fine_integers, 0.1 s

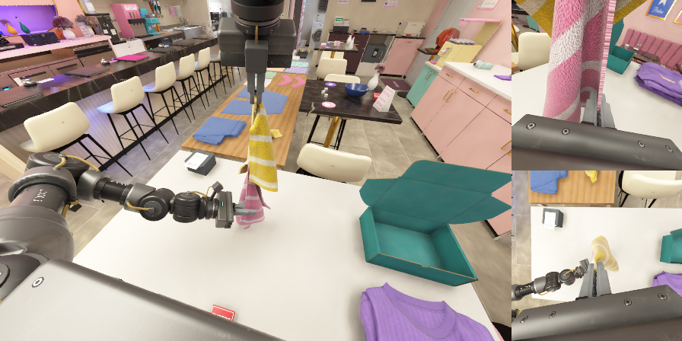R 471 114 534, 29 9 -95, 25 -97 -2, 3. L 429 115 167, 39 -86 -33, -91 -41 0, 3. Base. Head 15 45. Camera 129 22 674, 68 18 -71, 26 -97 0
47150,11447,53387,-30241,-3776,-4600,283,42930,11520,16717,18082,-11680,12787,289,0,0,0,2642,7852

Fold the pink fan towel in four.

47153,11438,53786,-30209,-3732,-4755,15,42552,11641,15093,18146,-11728,12729,0,-15,0,1,2644,7852
